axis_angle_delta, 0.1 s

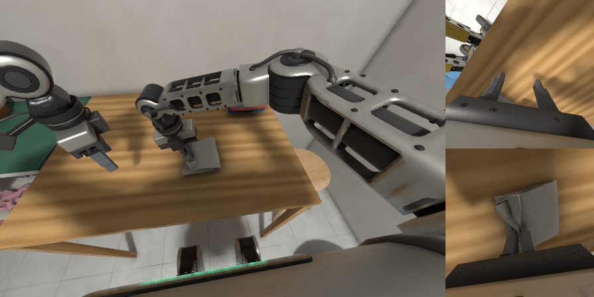R 424 61 42, 0 -20 -98, 1 -98 20, 8. L 365 244 140, -1 1 -100, 87 49 0, 60. Base. Head -8 52. Camera 114 -11 446, 61 -9 -79, -14 -99 0

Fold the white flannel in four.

right position: 0.0 0.1 -0.2; rotation: -0.49 -0.86 0.16 0.3; gripper: 0.8
left position: 0.0 0.0 0.0
base: 0.0 0.0 0.0
head: 0.1 0.0
